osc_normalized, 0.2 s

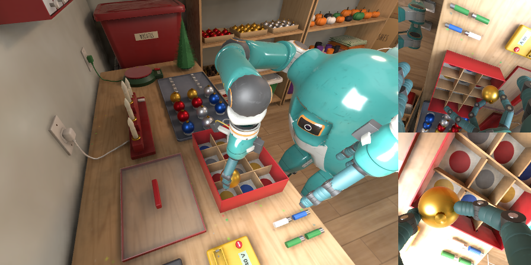R 480 110 123, -6 -7 -100, -80 -60 9, 94, tips 0 -62 146, 12 -4 137, -12 103 128. L 370 252 221, 9 -24 -97, 95 33 1, 126, tips 0 75 145, 12 -74 147, -12 -74 147. Base. Camera 655 364 534, -20 -70 -69, -95 30 -4

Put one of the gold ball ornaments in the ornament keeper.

[0.006, 0.003, -0.051, -0.001, 0.000, -0.013, -0.26, 0.000, 0.000, 0.000, 0.000, 0.000, 0.000, 0.000, 0.000, 0.000, 0.000, 0.000, 0.000, 0.000, 0.000, 0.000, -1.00, 0.000, 0.000, 0.000, 0.000, 0.000, 0.000, 0.000, 0.000, 0.000, 0.000, 0.000, 0.000]
